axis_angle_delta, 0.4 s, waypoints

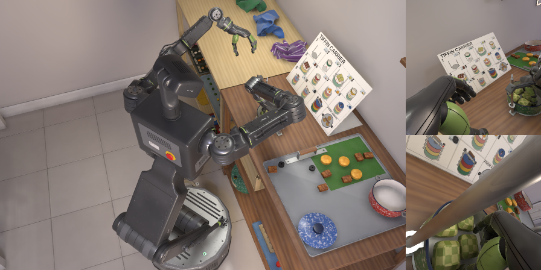R 480 -206 857, -13 -6 -99, 38 -92 0, 41, tips 14 8 124, 15 86 125, 6 43 74, -10 40 66, -22 39 59. L 607 40 1067, -23 -39 -89, -60 78 -19, 60, tips 15 -9 125, 21 -85 125, 4 -84 125, -12 -85 122, -27 -87 109. Base. Camera -630 -669 2286, 47 38 -80, 59 -81 -4

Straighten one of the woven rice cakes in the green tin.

right position: -0.1 0.0 0.0; gripper: 3.4; thumb: 0.0 0.5 0.0; index: 0.0 -0.5 0.0; middle: 0.0 0.0 0.0; ring: 0.0 0.0 0.0; little: 0.0 0.0 0.0
left position: 0.0 0.0 0.0; thumb: 0.0 0.0 0.0; index: 0.0 0.0 0.0; middle: 0.0 0.0 0.0; ring: 0.0 0.0 0.0; little: 0.0 0.0 0.0
base: 0.0 0.0 0.0
